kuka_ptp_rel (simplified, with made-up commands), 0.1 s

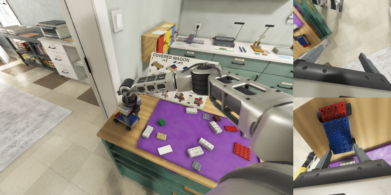R joints 76 25 -99 76 -100 72 21, 497 -118 63, 1 0 -100, 54 -84 0, 67. L joints 132 63 -102 109 -63 108 -132, 359 291 423, 0 0 -100, 0 100 0, 110. Torso joints 461. Base. Head -24 42. Camera 116 -34 560, 68 -30 -67, -41 -91 0

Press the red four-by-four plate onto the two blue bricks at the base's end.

R: PTP_REL {A1 0.75, A2 0.49, A3 0.28, A4 0.99, A5 0.32, A6 0.76, A7 0.30}
L: PTP_REL {A1 0.04, A2 0.09, A3 0.02, A4 0.12, A5 0.02, A6 0.01, A7 0.05}
